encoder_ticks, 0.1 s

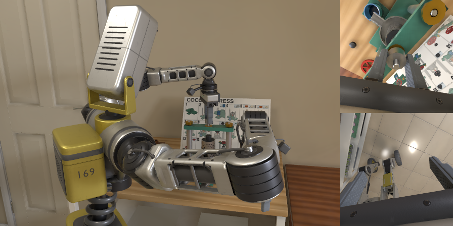R joints 132 69 -122 128 -74 88 -121, 330 -270 214, 0 0 -100, -7 -100 0, 110. L joints 107 41 -100 75 102 -95 18, 528 263 244, 0 1 -100, 27 96 1, 31. Torso joints 461. Base. Camera -223 -931 720, 41 86 -30, 90 -44 -3
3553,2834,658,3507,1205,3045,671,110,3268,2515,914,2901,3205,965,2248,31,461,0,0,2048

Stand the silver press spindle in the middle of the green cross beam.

3553,2834,658,3507,1205,3045,671,110,3260,2517,927,2902,3197,961,2124,22,461,0,0,2048
